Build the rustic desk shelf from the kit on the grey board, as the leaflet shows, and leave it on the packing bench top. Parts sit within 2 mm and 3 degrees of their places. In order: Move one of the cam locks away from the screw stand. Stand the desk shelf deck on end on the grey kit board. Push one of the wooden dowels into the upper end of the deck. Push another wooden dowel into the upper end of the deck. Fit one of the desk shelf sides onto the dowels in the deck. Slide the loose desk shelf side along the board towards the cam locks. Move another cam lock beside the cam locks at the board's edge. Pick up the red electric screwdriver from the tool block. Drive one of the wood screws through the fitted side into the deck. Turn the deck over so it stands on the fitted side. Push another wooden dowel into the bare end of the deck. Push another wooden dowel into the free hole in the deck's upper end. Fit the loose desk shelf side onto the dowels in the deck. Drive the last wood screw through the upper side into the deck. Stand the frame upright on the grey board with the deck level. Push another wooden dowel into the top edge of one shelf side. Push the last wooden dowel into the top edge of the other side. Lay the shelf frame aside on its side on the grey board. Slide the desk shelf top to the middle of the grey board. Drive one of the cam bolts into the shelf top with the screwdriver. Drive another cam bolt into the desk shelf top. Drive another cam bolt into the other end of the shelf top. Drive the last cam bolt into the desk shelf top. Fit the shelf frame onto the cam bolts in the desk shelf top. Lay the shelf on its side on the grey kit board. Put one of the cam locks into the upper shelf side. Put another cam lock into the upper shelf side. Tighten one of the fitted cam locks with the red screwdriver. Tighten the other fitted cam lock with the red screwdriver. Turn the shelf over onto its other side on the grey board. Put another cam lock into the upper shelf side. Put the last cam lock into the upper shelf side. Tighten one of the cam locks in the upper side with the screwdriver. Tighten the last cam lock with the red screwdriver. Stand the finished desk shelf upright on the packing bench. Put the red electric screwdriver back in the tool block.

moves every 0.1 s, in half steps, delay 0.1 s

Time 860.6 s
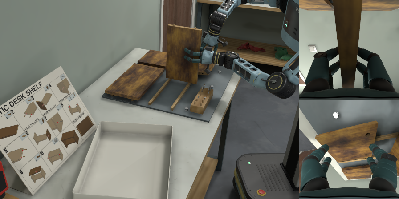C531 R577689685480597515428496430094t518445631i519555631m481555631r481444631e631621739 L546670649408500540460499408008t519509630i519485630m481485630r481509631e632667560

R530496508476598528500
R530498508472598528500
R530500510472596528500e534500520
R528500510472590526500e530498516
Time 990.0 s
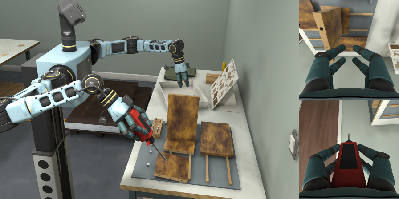C526 R497631465572567484522500597035t519474629i519525630m481525630r481475630e385618463 L550668647525597496515500599016t518516631i519484631m481484631r481516631e474626692

L470500538
L463502546501496498500
L450502565501496498500
L434504588499494498500
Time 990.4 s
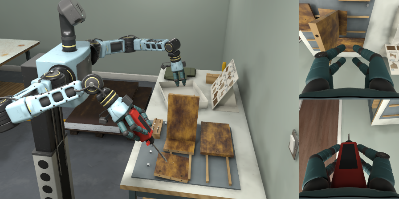C526 R497631464572567484522500597035t519474629i519525630m481525630r481475630e385618463 L545668654526596497513500599016t518516631i519484631m481484631r481516631e467626698

L423508606499492498500
L417516611499492496500
L419536605501492496500
L424560592501492496500
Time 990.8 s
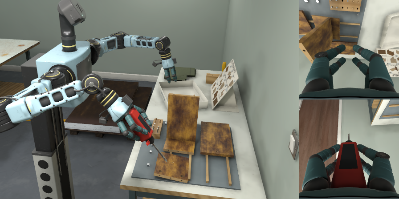C526 R497631465572567484522500597035t519474629i519525630m481525630r481475630e385618463 L532670672529596498509500600016t518516631i519484631m481484631r481516631e448623709

L436588570499490498500
L450608549499490498500
L462622527499492498500
L471630515501494496500
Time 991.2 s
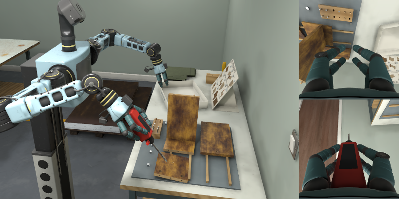C526 R497631465572567484522500597035t519474629i519525630m481525630r481475630e385618463 L523687682531595499503500600016t518516631i519484631m481484631r481516631e437620713

L475634508501494496500
L476634504499492496500
L479634503
L481634501499494496500
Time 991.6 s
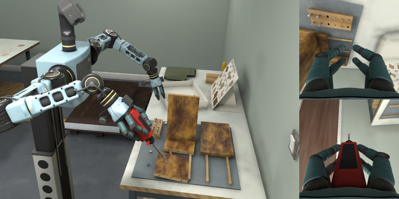C526 R497631465572567484522500597035t519474629i519525630m481525630r481475630e385618463 L520710683533594500499500600016t518516631i519484631m481484631r481516631e439624712

L485628500
L490616499501496498500
L494596500
L496576501e531532483
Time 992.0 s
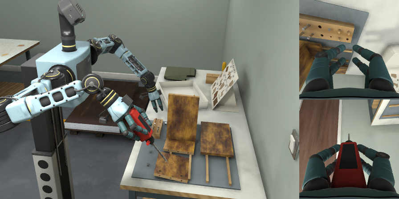C526 R497631465572567484522500597035t519474629i519525630m481525630r481475630e385618463 L518731683534594501497500600016t518516631i519484631m481484631r481516631e445632710

L498546501
hold
hold
hold
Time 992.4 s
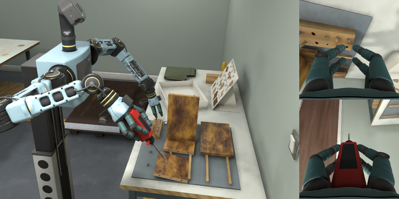C526 R497631465572567484522500597035t519474629i519525630m481525630r481475630e385618463 L518737683534594501497500600016t518516631i519484631m481484631r481516631e447634708

L498498499
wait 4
L498500499
hold
hold
L498510499
L499520498
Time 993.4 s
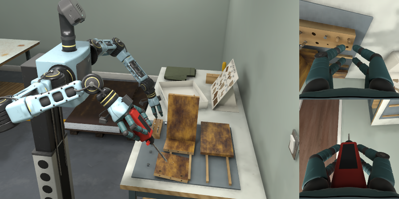C526 R497631465572567484522500597035t519474629i519525630m481525630r481475630e385618463 L518737683534594501497500600016t518516631i519484631m481484631r481516631e448634708

L499528498
L498528499
L498520499
hold
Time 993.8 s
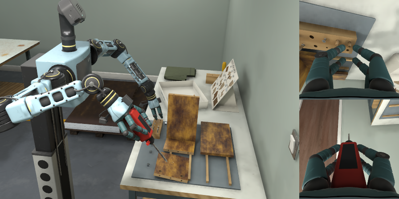C526 R497631465572567484522500597035t519474629i519525630m481525630r481475630e385618463 L518741682534594501497500600016t518516631i519484631m481484631r481516631e449637707

hold
hold
Lt500496500i500504500m500503500r500496500
Lt500495500i500505500m500505500r500495500
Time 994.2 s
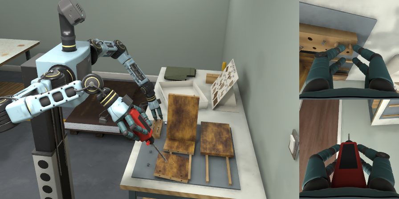C526 R497631465572567484522500597035t519474629i519525630m481525630r481475630e385618463 L518742682534594501497500600015t518516631i519484631m481484631r481516631e450637706

Lt501500500i500505500r500495500
Lt500502500i500505500m500505500r500495500
Li500505500m500505500r500495500
Li500505500m500505500r500495500
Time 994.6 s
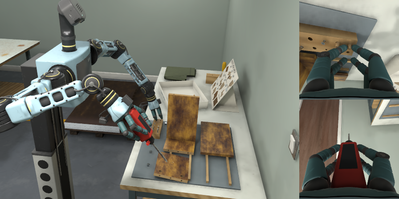C526 R497631465572567484522500597035t519474629i519525630m481525630r481475630e385618463 L518742682534594501497500600008t519514631i519490631m481489631r481510631e450637706

Li500505500m500505500r500495500
Lt500498499i500502499m500501499r500498499
Lt500495498i500506497m500505497r500494497
Lt500492497i500510495m500509495r500491495
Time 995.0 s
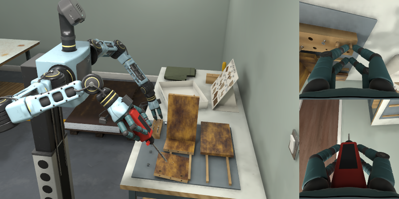C526 R497631464572567484522500597035t519474629i519525630m481525630r481475630e385618463 L518742682534594501497500600005t518514631i519493631m481493631r481507631e450637706

Lt500496499i500506497m500505498r500495497
Lt500498500i500504498m500503499r500497499
hold
Lt500497499
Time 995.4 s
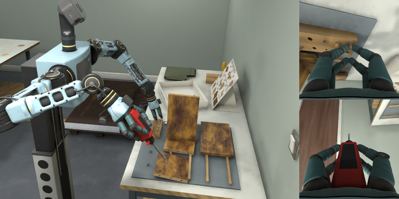C526 R497631465572567484522500597035t519474629i519525630m481525630r481475630e385618463 L518742682534594501497500600004t518514631i519493631m481493630r481506631e450637707

Lr500496498
hold
hold
L498492501
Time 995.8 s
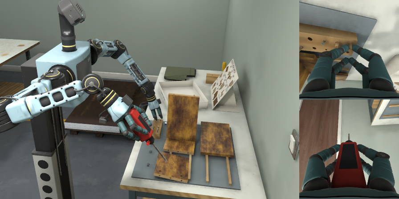C526 R497631465572567484522500597035t519474629i519525630m481525630r481475630e385618463 L518742682534594501497500600004t518513631i519493631m481493630r481506630e450637707

L498480501
L499458502
L499434502
L498406501500502500500
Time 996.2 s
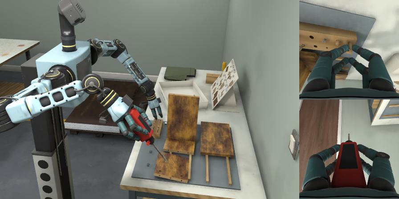C526 R497631465572567483522500597035t519474629i519525630m481525630r481475630e385618463 L518738682534594501497500600004t518513631i519493631m481493630r481506630e447634708

L498384499i500505498m500504498
L498368499500504500500t500496499i500506498m500505498r500495498
L498364501500506500500t500495498i500507497m500506497r500494497
L498362501500508500500i500509496m500507497r500493497
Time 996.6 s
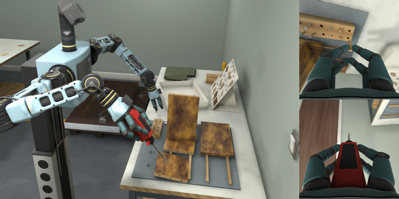C526 R497631465572567483522500597035t519474629i519525630m481525630r481475630e385618463 L518719682534594501498500600004t518513631i519493631m481493630r481506630e440625712

L498362501500508500500t500494497i500510495m500508496r500491496
L498362499498508499500i500511495m500509496
L498362501498508499500t500494498r500491496
L501362498500508500500
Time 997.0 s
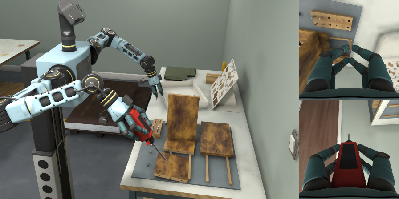C526 R497631465572567483522500597035t519474629i519525630m481525630r481475630e385618463 L518695682535594499503500600003t518513630i519493631m481494630r481505630e432618714

L502362492499508502500
L511370474499508502500
L521382452499510502500
L533408422500510500500
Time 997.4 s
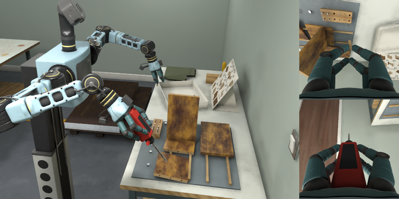C526 R497631465572567483522500597035t519474629i519525630m481525630r481475630e385618463 L519673680534594498507500600003t518513630i519494631m481494630r481505630e432617713

L543438400500510500500
L549464385498510499500
L553482377498510499500e616532460
L553494375498508499500t500496498i500507497m500506497r500494497e614524449
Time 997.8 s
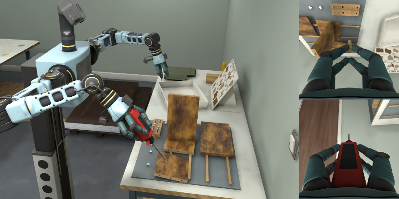C526 R497631465572567483522500597035t519474629i519525630m481525630r481475630e385618463 L526662663534594496513500599003t518513630i519494631m481494630r481505630e449623709

L552498373501508498500t500496499i500505498m500505498r500495498e611522440
L548498378501508498500i500507497r500494497
L544500385501508498500t500495498i500508496m500507497r500493497
L535512412t500494498i500509496m500508496r500492496
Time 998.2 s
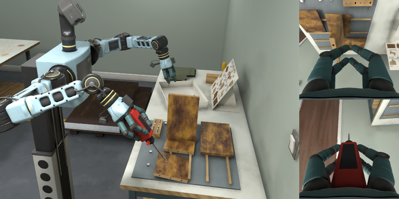C526 R497631465572567483522500597035t519474629i519525630m481525630r481475630e385618463 L535662642533594494518500598004t518513631i519493631m481493630r481506630e467626698

L523530444499504498500t500493497i500510495m500509495r500491495
L508534475m500509496
L500524494r500491496
Lt500495498i500508496m500507497r500493497
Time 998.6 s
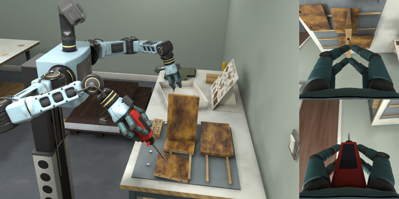C526 R497631464572567484522500597035t519474629i519525630m481525630r481475630e385618463 L540666632534594493520500598003t518513630i519493631m481494630r481505630e472628693

Lt500497500i500505498m500504499r500496499
Lt500498500i500504499m500503499r500497499
hold
hold
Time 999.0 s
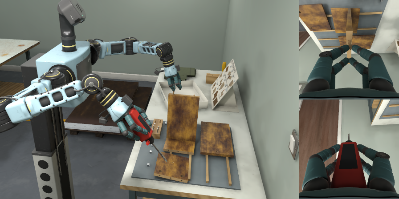C526 R497631464572567484522500597035t519474629i519525630m481525630r481475630e385618463 L539667632534594493520500598004t518513631i519493631m481493630r481506630e472629693

Li500505498
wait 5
L497498503
hold
hold
hold
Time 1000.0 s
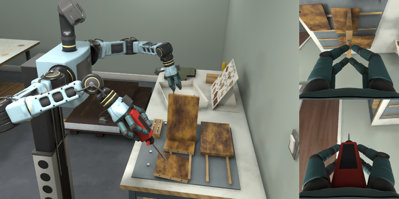C526 R497631464572567484522500597035t519474629i519525630m481525630r481475630e385618463 L539667632534594493520500598004t518513631i519493631m481493630r481506630e472629693

L502500501
L504502501
L504504501
L499506502
L498508501
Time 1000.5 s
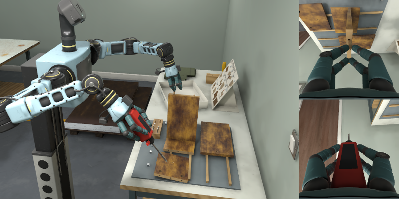C526 R497631464572567484522500597035t519474629i519525630m481525630r481475630e385618463 L540667632534594493520500598004t518513631i519493631m481493630r481506630e472629693

L498508501
L498506501
hold
L497502503
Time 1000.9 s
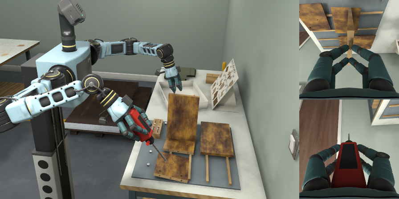C526 R497631464572567484522500597035t519474629i519525630m481525630r481475630e385618463 L540668631534594493520500598004t518513631i519493631m481493630r481506630e472629693

hold
hold
Lt500498499i500504498m500503499r500497499
R497496503 Lt500499500i500501500m500501500r500499500
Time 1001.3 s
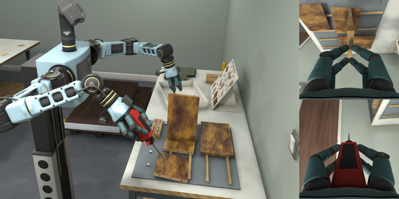C526 R497631464572567484522500597035t519474629i519525630m481525630r481475630e385618463 L540669631534594493520500598004t518513631i519493631m481493630r481506630e472629693

Lt500501500i500499500m500499500r500501500
Lt500504500i500496500m500497500r500503500
Lt500506500i500493500m500493500r500507500
Lt500506500i500489500m500491500r500510500
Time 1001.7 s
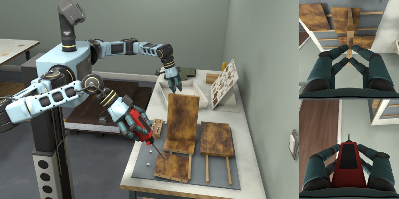C526 R497631464572567484522500597035t519474629i519525630m481525630r481475630e385618463 L540669632534594493520500598012t518517631i519489631m481490631r481509631e472629693

Lt500502500i500492500m500492500
Li500496500
Lt500499500r500503500
hold
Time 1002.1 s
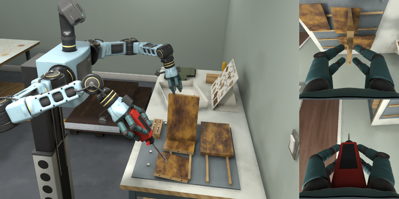C526 R497631464572567484522500597035t519474629i519525630m481525630r481475630e385618463 L540669632534594493520500598021t518519631i519482631m481482631r481518631e472629693

L498504501499500502500
L499518502501500511500
L499540502505500522500
L497566503507500529500
L493584502507500531500
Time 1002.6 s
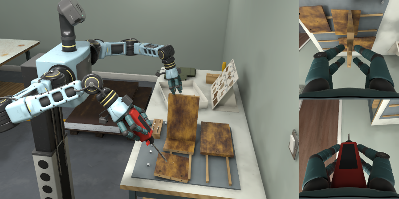C526 R497631465572567483522500597035t519474629i519525630m481525630r481475630e385618463 L540673632527596494520500598021t518519631i519482631m481482631r481518631e474631690

L491592504506500526500
L488586505503500521500
L490566506
L493546504
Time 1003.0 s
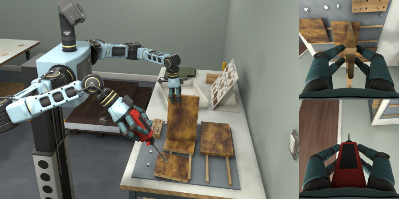C526 R497631464572567484522500597035t519474629i519525630m481525630r481475630e385618463 L539688632511599497520500598021t518519631i519482631m481482631r481518631e476636686

L497532503
L497532503e501504498
L497536503502500501500
L499540504
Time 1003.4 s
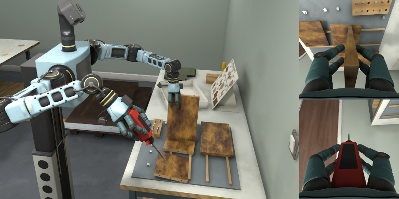C526 R496631464572567484522500597035t519474629i519525630m481525630r481475630e385618463 L538692632511599497520501598021t518519631i519482631m481482631r481518631e476636686

L501542504
L501544504
L501544504
L501544504500500500500
